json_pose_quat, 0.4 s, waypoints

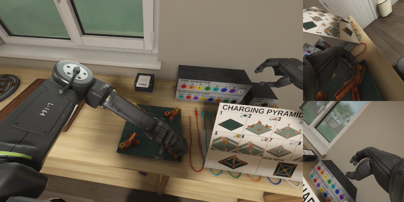R 510 -289 371, 58 27 -76, 69 32 64, 28, tips 13 19 105, 20 59 105, 5 60 105, -8 34 55, -18 33 50. L 362 -71 51, 0 0 -100, -16 99 0, 13, tips 7 -27 101, 19 -53 105, 5 -54 104, -8 -34 53, -18 -33 48. Base. Head 8 48. Camera 129 11 630, 66 9 -74, 14 -99 0
{"right": {"position": [0.510, -0.289, 0.371], "rotation": [0.184, 0.506, 0.791, 0.290], "gripper": 0.028, "thumb": [0.013, 0.019, 0.105], "index": [0.020, 0.059, 0.105], "middle": [0.005, 0.060, 0.105], "ring": [-0.008, 0.034, 0.055], "little": [-0.018, 0.033, 0.050]}, "left": {"position": [0.362, -0.071, 0.051], "rotation": [0.002, -0.078, 0.997, 0.002], "gripper": 0.013, "thumb": [0.007, -0.027, 0.101], "index": [0.019, -0.053, 0.105], "middle": [0.005, -0.054, 0.104], "ring": [-0.008, -0.034, 0.053], "little": [-0.018, -0.033, 0.048]}, "base": [0.000, 0.000, 0.000], "head": [0.139, 0.837]}

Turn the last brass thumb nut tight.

{"right": {"position": [0.511, -0.290, 0.371]}, "left": {"position": [0.363, -0.070, 0.041], "rotation": [-0.002, -0.004, 1.000, -0.002], "gripper": 0.000, "thumb": [0.013, -0.029, 0.102], "index": [0.019, -0.050, 0.104], "middle": [0.005, -0.050, 0.104], "little": [-0.018, -0.034, 0.048]}, "head": [0.142, 0.837]}
